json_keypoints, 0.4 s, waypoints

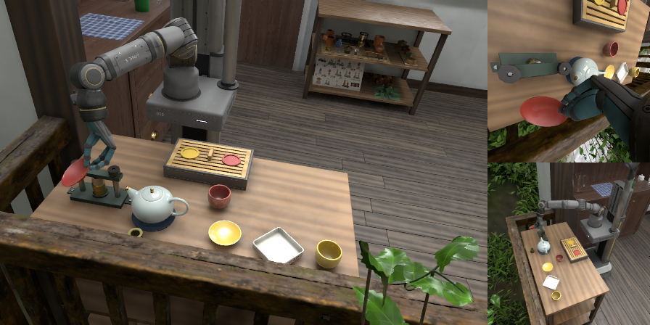R 638 -54 167, 62 -32 -72, -29 76 -59, 0, tips 13 33 104, 18 43 105, 4 44 105. Base. Camera 1300 396 768, -79 -8 -61, -17 98 9
{"arm": {"points": [563.3, -14.9, 252.5, 640.5, -61.1, 172.5, 634.7, -46.0, 160.7], "thumb": [13.2, 33.1, 104.1], "index": [18.2, 43.4, 105.0], "middle": [3.5, 43.9, 104.7]}, "base": [0.0, 0.0, 0.000]}

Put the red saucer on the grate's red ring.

{"arm": {"points": [453.6, 91.2, 278.5, 536.5, 56.6, 198.4, 528.5, 70.7, 186.5], "thumb": [13.4, 41.9, 101.1], "index": [17.6, 37.9, 102.9], "middle": [3.6, 42.2, 103.9]}, "base": [-0.1, 0.0, 0.000]}
